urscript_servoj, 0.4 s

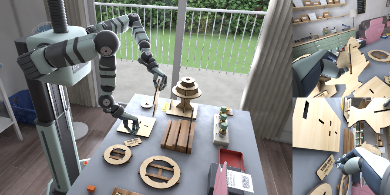R joints 113 -9 27 127 42 53 -12, 422 -104 50, 28 -36 -89, 79 62 0, 0, tips 13 39 101, 18 44 106, 4 41 103, -9 37 100. L joints 114 57 45 123 5 17 -34, 495 107 193, 5 -65 -76, -99 9 -14, 1, tips 14 -31 104, 19 -46 106, 4 -44 104, -10 -41 102. Torso joints 825. Base. Camera 683 -836 710, -22 83 -51, 96 27 1
servoj([1.9772, -0.1580, 0.4738, 2.2117, 0.7245, 0.9258, -0.2162]) # right
rq_move(255) # right
set_thumb([0.013, 0.039, 0.101]) # right
set_index([0.018, 0.044, 0.106]) # right
set_middle([0.004, 0.041, 0.103]) # right
set_ring([-0.009, 0.037, 0.100]) # right
servoj([1.9826, 0.9931, 0.7893, 2.1436, 0.0895, 0.2947, -0.5924]) # left
rq_move(253) # left
set_thumb([0.014, -0.031, 0.104]) # left
set_index([0.019, -0.046, 0.106]) # left
set_middle([0.004, -0.044, 0.104]) # left
set_ring([-0.010, -0.041, 0.102]) # left
set_torso([0.825])
set_base([0.000, 0.000, 0.0000])

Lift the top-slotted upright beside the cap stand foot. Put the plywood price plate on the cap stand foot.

servoj([1.9772, -0.1584, 0.4739, 2.2120, 0.7254, 0.9259, -0.2156]) # right
rq_move(88) # right
set_thumb([0.011, -0.008, 0.103]) # right
set_index([0.014, 0.088, 0.104]) # right
set_middle([0.006, 0.036, 0.063]) # right
set_ring([-0.008, 0.032, 0.058]) # right
rq_move(255) # left
set_thumb([0.012, -0.048, 0.097]) # left
set_index([0.017, -0.036, 0.103]) # left
set_middle([0.004, -0.041, 0.103]) # left
set_ring([-0.009, -0.038, 0.100]) # left
